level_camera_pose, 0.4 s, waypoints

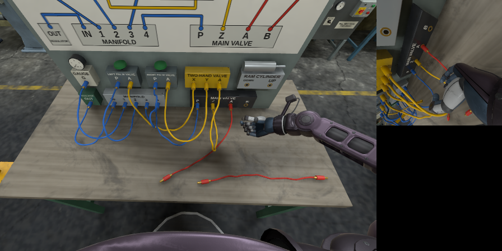R 187 489 350, -97 5 22, 12 94 31, 17, tips 14 18 91, 14 60 91, 5 37 62, -8 34 55, -18 33 51. Base. Head 2 56. Camera 1444, 0 83 56, 100 0 0
R547622337403505522512594531017t500500500i500500500m500500500r500500500l500500500 B500500500 E500500

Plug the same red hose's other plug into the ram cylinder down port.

R535614320401515494508578562018t500499499
